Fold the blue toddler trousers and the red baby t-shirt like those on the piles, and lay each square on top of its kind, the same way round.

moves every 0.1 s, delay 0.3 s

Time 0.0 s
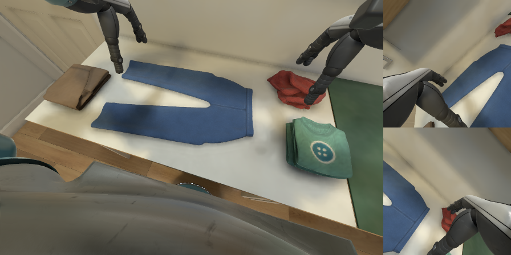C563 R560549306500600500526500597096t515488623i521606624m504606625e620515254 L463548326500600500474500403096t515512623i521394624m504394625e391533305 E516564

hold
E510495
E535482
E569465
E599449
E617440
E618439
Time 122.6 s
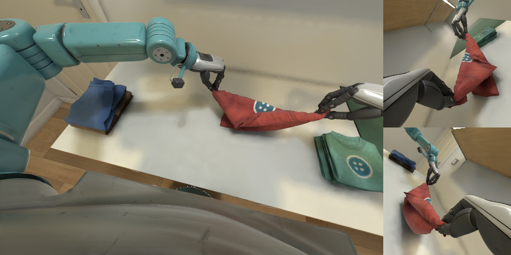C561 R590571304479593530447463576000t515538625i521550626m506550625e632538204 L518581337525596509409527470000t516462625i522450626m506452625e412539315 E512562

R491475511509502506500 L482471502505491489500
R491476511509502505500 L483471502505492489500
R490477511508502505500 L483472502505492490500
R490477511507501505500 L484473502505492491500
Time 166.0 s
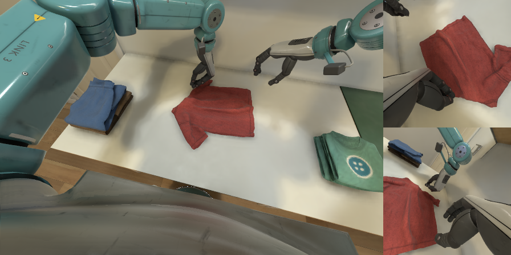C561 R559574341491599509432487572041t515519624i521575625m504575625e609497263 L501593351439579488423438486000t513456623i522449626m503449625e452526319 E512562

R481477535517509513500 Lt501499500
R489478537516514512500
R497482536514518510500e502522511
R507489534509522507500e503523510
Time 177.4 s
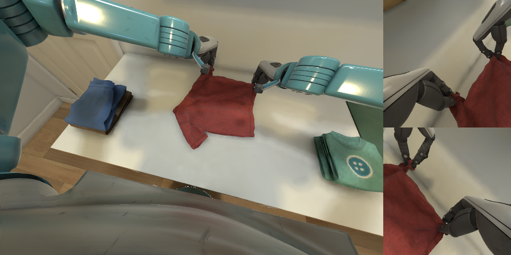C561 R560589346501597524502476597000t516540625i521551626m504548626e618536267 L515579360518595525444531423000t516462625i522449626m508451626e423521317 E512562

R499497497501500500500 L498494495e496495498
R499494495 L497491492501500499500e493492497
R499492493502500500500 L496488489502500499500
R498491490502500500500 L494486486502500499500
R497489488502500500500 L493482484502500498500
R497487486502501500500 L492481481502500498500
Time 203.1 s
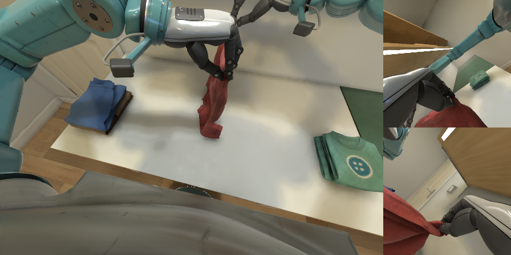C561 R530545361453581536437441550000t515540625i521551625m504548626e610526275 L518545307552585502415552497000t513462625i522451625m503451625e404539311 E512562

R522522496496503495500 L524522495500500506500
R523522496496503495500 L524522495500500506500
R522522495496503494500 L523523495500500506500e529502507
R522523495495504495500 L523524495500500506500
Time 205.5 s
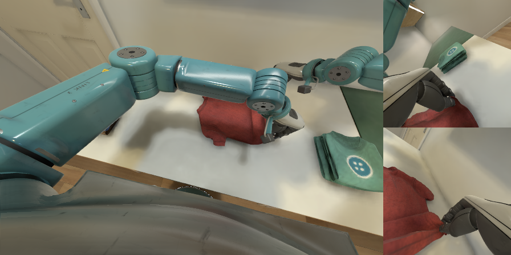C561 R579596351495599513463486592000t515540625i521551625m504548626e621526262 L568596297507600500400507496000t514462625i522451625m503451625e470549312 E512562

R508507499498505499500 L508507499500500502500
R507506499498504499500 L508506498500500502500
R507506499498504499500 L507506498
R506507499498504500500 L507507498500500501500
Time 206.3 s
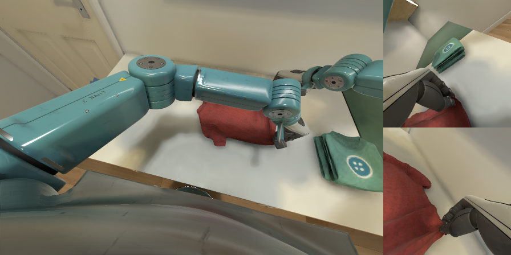C561 R586603350498600507476493597000t515541625i521551625m504548626e621528262 L575603295501600500400501496000t514462625i522451625m503451625e479551307 E512562

hold
hold
hold
hold
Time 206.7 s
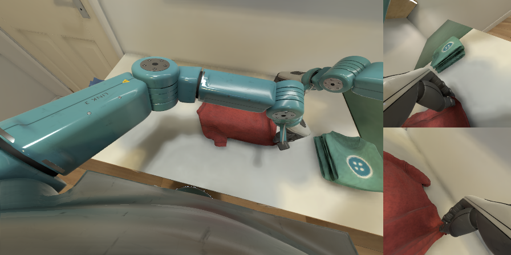C561 R587604349498600507478493597000t515541625i521551625m504548626e621529262 L576604295500600500400500495000t514462625i522451625m503451625e481551306 E512562

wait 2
R500501500499501500500 L501501500t506466484i497521489m502510494
R500501500499502500500 L502502500t504482492i499505497m501499498
R500502500500502500500 L503502499t502505499i500487501m501485500
R500502500500502500500 L503502498t502517500i500478500m502476502
R500503500499503500500 L503503498t502520500i499478499m502480500
R500503500499503500500 L503503499t500514500i499486499
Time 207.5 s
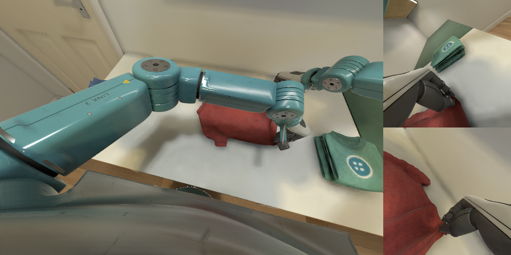C561 R587604349499600506480493598000t515541625i521551625m504548626e621529262 L577604295500600500400500495000t513461624i522449626m502449625e481552306 E512562

R500503500500503500500 L504503500t500505500i500496500m500497499
R500503500500503500500 L504503499
R500503500500503500500 L503503499m500501500
R500503500499503499500 L503503499t500499500
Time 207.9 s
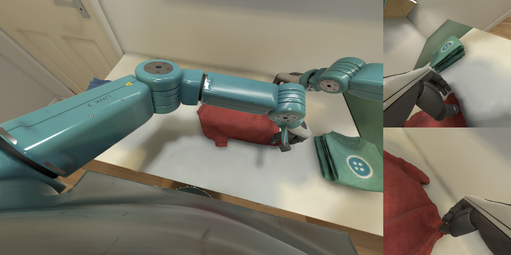C561 R587605349499600506483494598000t515541625i521551625m504548626e621529263 L578605295500600500400500495037t515479624i521427625m504427625e482552305 E512562

R500503500 L503502499
R500502500500502500500 L502501499
hold
hold
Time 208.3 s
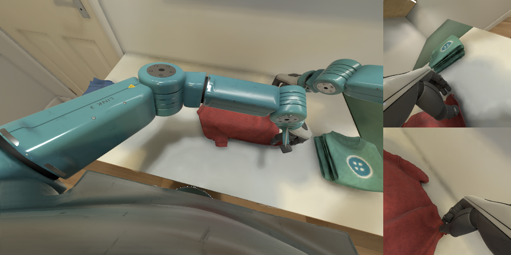C561 R587606349500600505488495599000t515541625i521551625m504548626e620530263 L579607294500600500400500495037t515479624i521427625m504427625e484553304 E512562

hold
hold
L500491501
L500481501500499500500e500487504
L500477501e500484504
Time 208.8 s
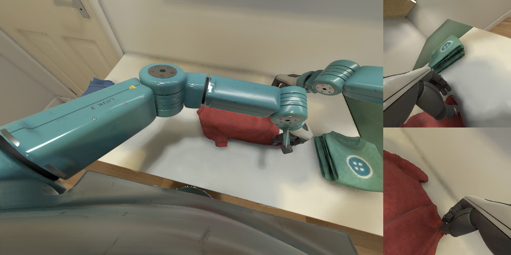C561 R587607349499600505489495599000t515541625i521551625m504548626e620531263 L580607294500600500400500495037t515479624i521427625m504427625e484553303 E512562

L500478501501498500500
L500481501500498500500
L500484501500498500500
L498487503500497500500
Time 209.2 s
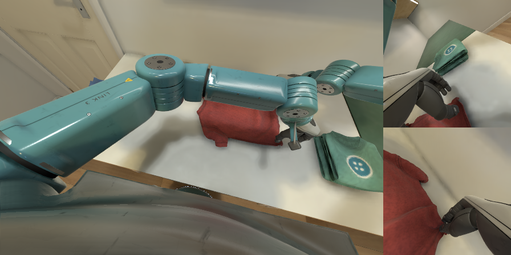C561 R587607349499600505489495599000t515541625i521551625m504548626e620531263 L580599294500600500400500494036t515479624i521427625m504427625e484549305 E512562

L495487506500496500500
L490487509500495500500
L485487511500495500500
L480487514500494500500
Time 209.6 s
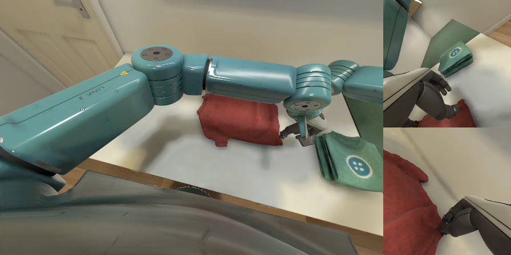C561 R587607349499600505489495599000t515541625i521551625m504548626e620531263 L579593296500600500401500490036t515479624i521427625m504427625e484545305 E512562

L476488517500493500500
L472488520500492500500
L467489523500491501500e470490515
L464489525500490501500e466490515
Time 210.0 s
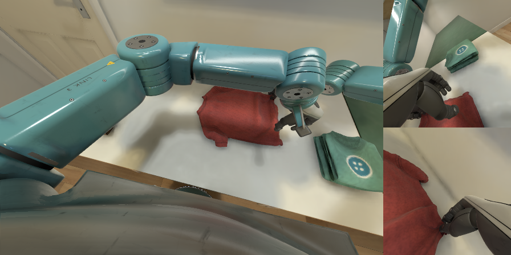C561 R587607349499600505489495599000t515541625i521551625m504548626e620531263 L572587301500600500402500482036t515479624i521427625m504427625e478542310 E512562

L461491526499490500500e464493513
L460492527499490500500
L460494528500490500500
L463496527500490501500
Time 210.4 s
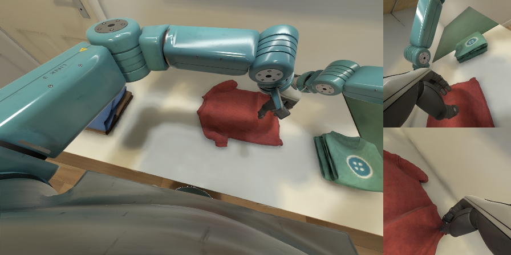C561 R587607349499600505489495599000t515541625i521551625m504548626e620530263 L558582310500600500405500469036t515479624i521427625m504427625e465539316 E512562

L465498525500490501500
L467499523500490501500
L468500522500490501500
L470500522499491501500e475496500
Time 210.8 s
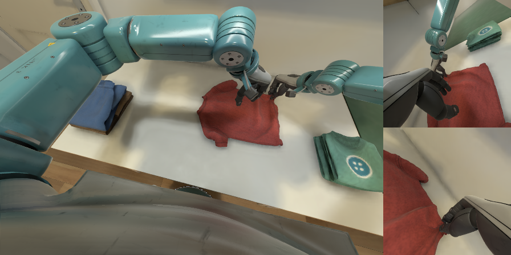C561 R587607349499600505489495599000t515541625i521551625m504548626e620531263 L541580322500600500411500455036t515479624i521427625m504427625e449538319 E512562

L472500521499491502500
L473500521498491502500
L473500520498492502500
L474500519498492503500
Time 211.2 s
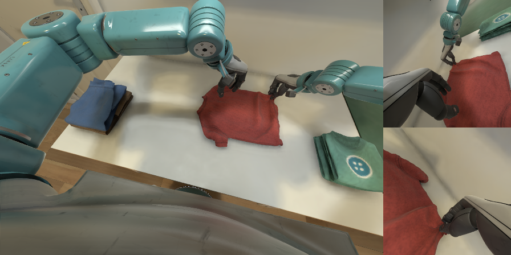C561 R587607349499600505489495599000t515541625i521551625m504548626e620531263 L528580331499600499418499443036t515479624i521427625m504427625e436538320 E512562

L476500518498492503500
L478500517499493502500
L479500516499493502500
L480500515498493502500
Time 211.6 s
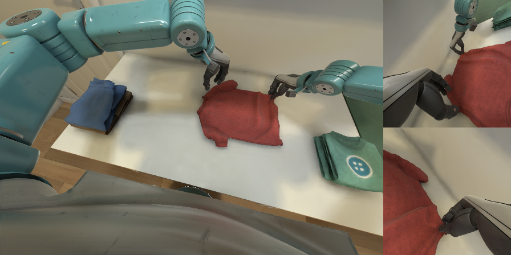C561 R587607349499600505489495599000t515541625i521551625m504548626e620531263 L517580339496600496426494433036t515479624i521427625m504427625e428537319 E512562

L481500515498494502500
L482500514498494502500e491495498
L483500513498494502500
L483500513498495502500
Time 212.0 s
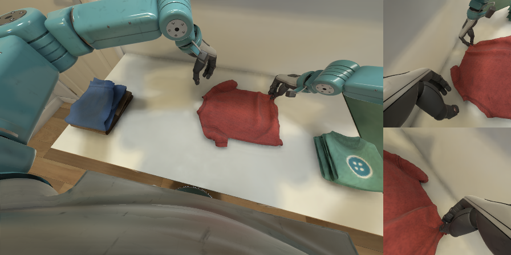C561 R587607349499600505489495599000t515541625i521551625m504548626e620531263 L508580345494600493433491426036t515479624i521427625m504427625e423537318 E512562

L484500512498495502500
L490500507
hold
hold
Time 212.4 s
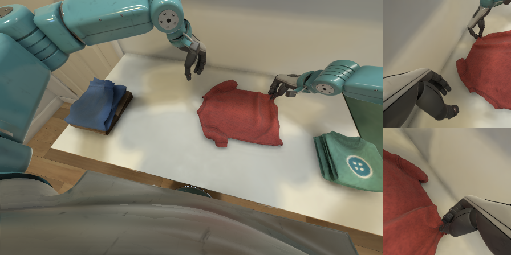C561 R587607349499600505489495599000t515541625i521551625m504548626e620531263 L500580351492599489439487421036t515479624i521427625m504427625e419535317 E512562

hold
hold
hold
L501500500
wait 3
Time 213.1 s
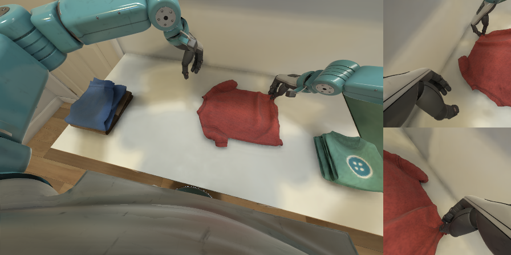C561 R587607349500600505489495599000t515541625i521551625m504548626e620531263 L498580352492599489441486420036t515479624i521427625m504427625e418535317 E512562

R500500500500501500500 L509501503501498499500t500502500i500498500m500497500
L517502506501496499500
R501501500499502500500 L523503508502495499500t500502500i500498500
R501501500499503500500 L524504509502495499500
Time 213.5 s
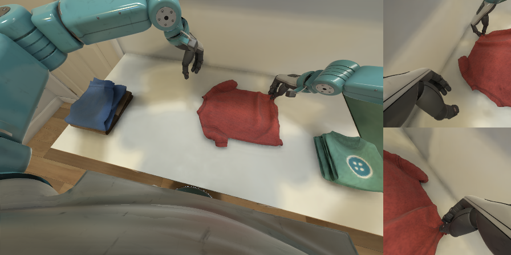C561 R587607349500600505489495599000t515541625i521551625m504548626e620531263 L499580352492599489441486420037t515479624i521427625m504427625e418535317 E512562

R501500500500503500500 L526507511503494499500
R501500500500503500500 L528509512503493498500
R502501500500504500500 L530512512503492498500
R501501500500504500500 L530514513503492498500e532504501
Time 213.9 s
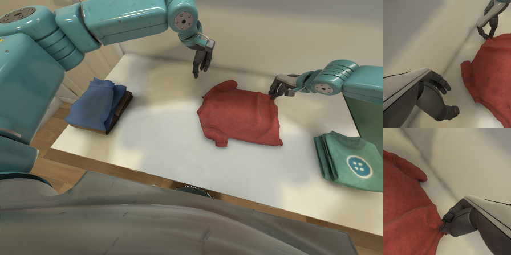C561 R587607349500600505492495600000t515541625i521551625m504548626e620531264 L509581356494599491447489416041t515481624i521425625m504424625e427536319 E512562

R501500500499504500500 L529516513503492499500
R501500500499504500500 L527516513503492499500
R501500500500504500500 L524518512503493499500
R501501499500503500500 L521518512503493498500
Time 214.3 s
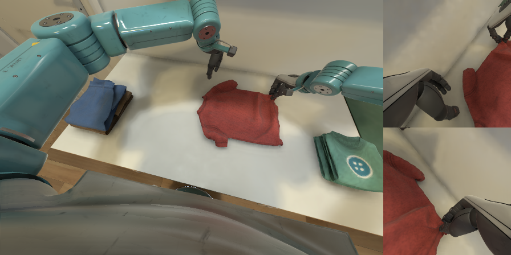C561 R588607349500600505498495600000t515541625i521551625m504548626e620531264 L521587361497600494457493410041t515481624i521425625m504424625e440538320 E512562

R501501499500503500500 L518519511503494499500
R501500500500503500500 L514519509503495499500
R501500500499502500500 L512518508502495499500
R501500500499502500500 L510517507502496499500
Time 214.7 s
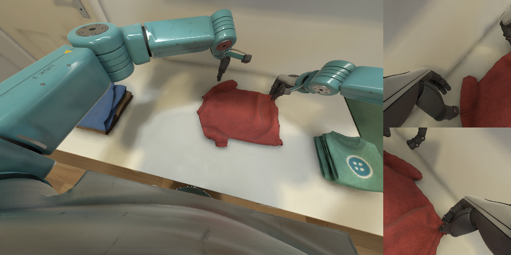C561 R588607349500600504503496600000t515541625i521551625m504548626e620531264 L531594367499600497467497406041t515481624i521425625m504424625e453542319 E512562

L506510504
L502504501501499500500
L500500500
hold
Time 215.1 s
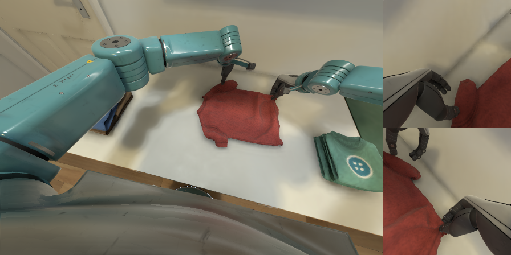C561 R589607349500600503506497600000t515541625i521551625m504548626e620532264 L536602370500600500473500404041t515481624i521425625m504424625e462546316 E512562

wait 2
L500502500
L500505499
L501508499
L501510499
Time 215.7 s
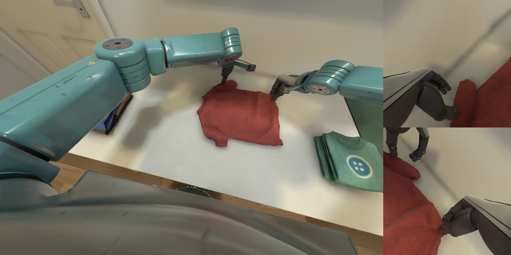C561 R589607349500600503506497600000t515541625i521551625m504548626e620532264 L536602370500600500473500404041t515481624i521425625m504424625e463547316 E512562

L501510499
L500510499
L500509499
L501507499
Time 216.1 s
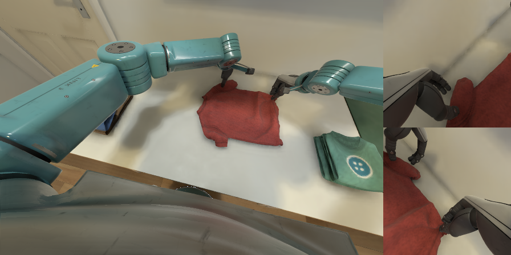C561 R589607349500600503506497600000t515541625i521551625m504548626e620532264 L536606370500600500473500404041t515481624i521425625m504424625e463548315 E512562

L501504499
hold
hold
hold
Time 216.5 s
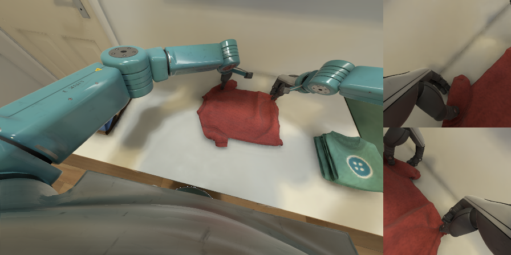C561 R589607349500600503506497600000t515541625i521551625m504548626e620532264 L537609369500600500473500404041t515481624i521425625m504424625e464550315 E512562

L500500499t500495500i500505500m500504500
L500500498
L499500498i500505500m500504500
L499501498t500496500i500505500m500504500
L499501498i500505500m500504500
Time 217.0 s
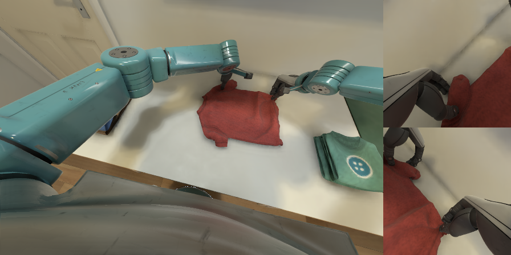C561 R589607349500600503506497600000t515541625i521551625m504548626e620532264 L537609369500600500473500404037t515479624i521428625m504426625e464551315 E512562

Lt500497500i500505500m500504500
L499501498t500497500i500505500m500504500
L499501498t500496500i500505500m500504500e498497501
L499501498i500506500m500504500
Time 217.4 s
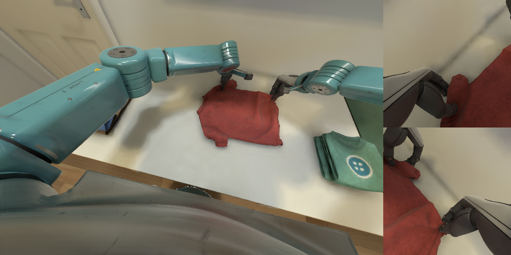C561 R589607349500600503506497600000t515541625i521551625m504548626e620532264 L536609368500600500473500404027t515475624i521434626m504431625e463551315 E512562

L499501498t500497500i500506500m500504500
Lt500496500i500506499m500504500
L500501498i500506499m500504500
L500501498t500496500i500505500m500504500
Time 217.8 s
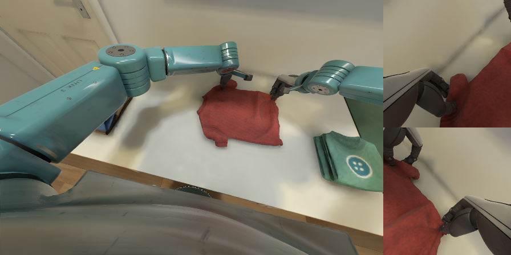C561 R589607349500600503506497600000t515541625i521551625m504548626e620532264 L536609367500600500473500404017t515471624i521440626m504436625e462550315 E512562

L499501498t500496500i500504500m500504500
L499501498t500496500i500505500m500504500
Lt500496500i500506499m500505500
L500502499t500495500m500505500
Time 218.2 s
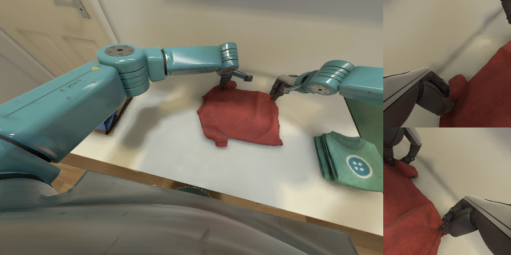C561 R589607349500600503506497600000t515541625i521551625m504548626e620532264 L536609366500600500473500404008t515467624i521446626m504441625e462550315 E512562

Lt500495500m500505500
Lt500499500i499503499m500505500
Lm500506499
Lt500496499i499504499m500502499
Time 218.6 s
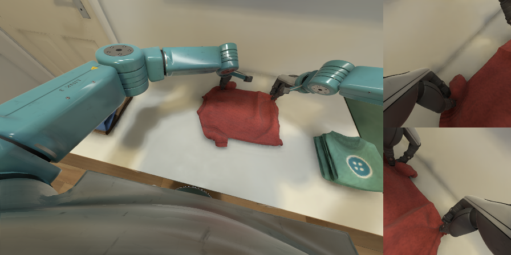C561 R589607349500600503506497600000t515541625i521551625m504548626e620532264 L536609366500600500473500404002t516465625i522449626m504446626e461550316 E512562

Lt501482494i498512495m500504497
Lt503470488i497520491m501508495
Lt504464482i497525487m501511493
hold
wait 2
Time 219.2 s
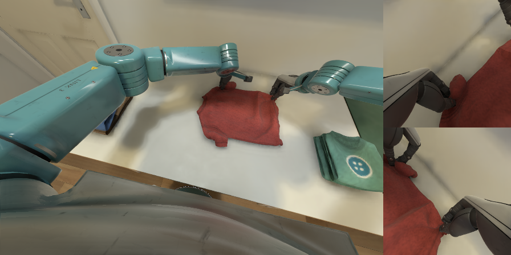C561 R589607349500600503506497600000t515541625i521551625m504548626e620532264 L536609366500600500473500404000t515464625i521448626m504449625e461550316 E512562

R500499500501500500500 L500500500
R500498500 L500498500501500500500
R500497500502500500500 L499496499502500499500
R500496499 L499494499502500499500
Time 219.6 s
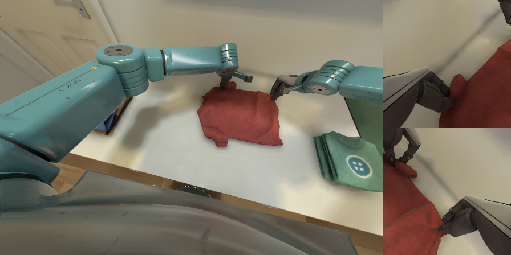C561 R589607349500600503506497600000t515541625i521551625m504548626e620532264 L536609366500600500473500404000t516463625i522448626m507449625e461550316 E512562

R500496498503500500500 L499492498502500499500
R500495498503500500500e502497497 L500491497503500499500
R500495498503500500500 L499491496504500499500
R499495497504500499500 L498491495504500499500
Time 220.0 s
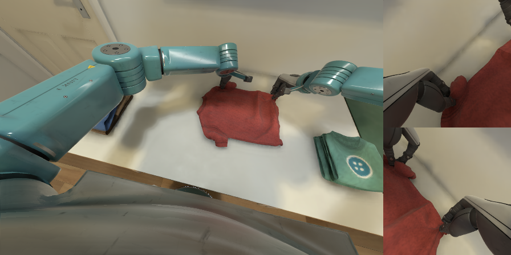C561 R589606349500600506506494600000t515541625i521551625m504548626e621532263 L535607365501600503473503404000t516463625i522448626m507449625e459550316 E512562

R500496496505501499500 L498491493504500499500
R500495495506501500500 L499490492505500499500
R499495493506500500500 L498490490506500498500
R498495492507500500500 L497489488507500498500e490495503
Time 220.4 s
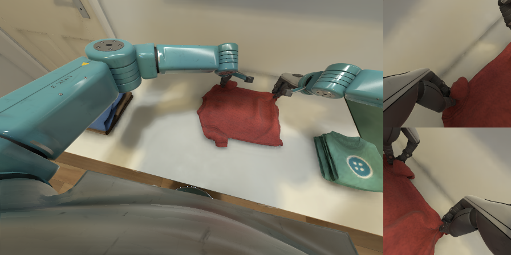C561 R589604348501599511506489599000t515541625i521551625m504548626e622531261 L535603364502600508473509404000t516463625i522448626m507449625e457548317 E512562

R498495490508500499500 L496490486508500498500e490495503
R498496489508500499500 L496492484509500498500
R498498488508500500500 L496496483509500497500
R497501488508500500500 L496500483509500497500
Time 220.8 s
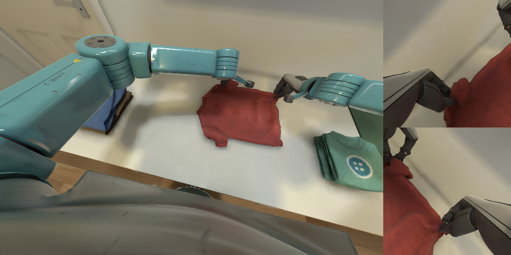C561 R588601345501598521506479598000t515541625i521551625m504548626e625533256 L534598359505598518474518405000t516463625i522448626m507449625e453547318 E512562

R497503488508500499500 L497504483509500498500
R497504489509500499500 L497506483509500498500
R498504489508500500500 L497507485508500498500
R497504490507500500500 L496508487507500498500
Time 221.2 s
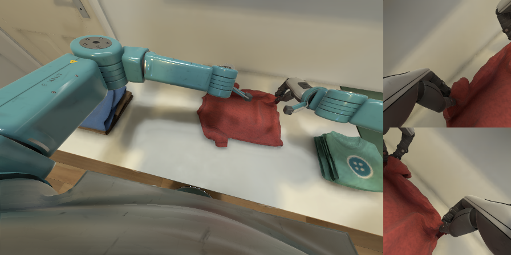C561 R587600341502595531506469595000t515541625i521551625m504548626e628537249 L533597353509595529475531408000t516463624i522448626m507449625e449548318 E512562

R498505492505500500500 L497508490506500499500e501505498
R498506494504500500500 L498508491504500499500
R499505495504500500500 L499507493503500499500t503466483
R499505496504500500500 L499507494503500499500
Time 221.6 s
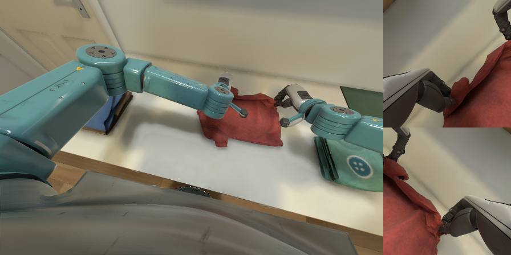C561 R586602337503591542506458591000t515541625i521551625m504548626e630542244 L531599347511591541476542413000t516463624i522448626m507449625e448552318 E512562

R499504496 L499506495503500499500
R499504497502500500500 L499506496502500500500
R499504498502500499500 L499505497502500500500
R500504498 L500504498
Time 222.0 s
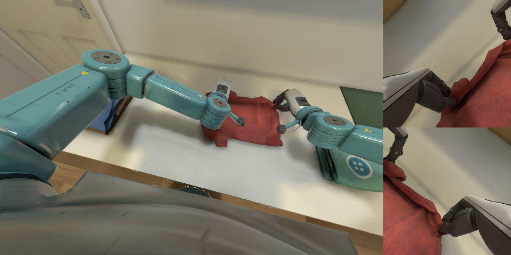C561 R586604335503588548506452588000t515541625i521551625m504548626e630545242 L531603344513588546477548415000t516462624i522447626m507449625e449554317 E512562

R500502499501500500500 L500502498
hold
R500500500
hold
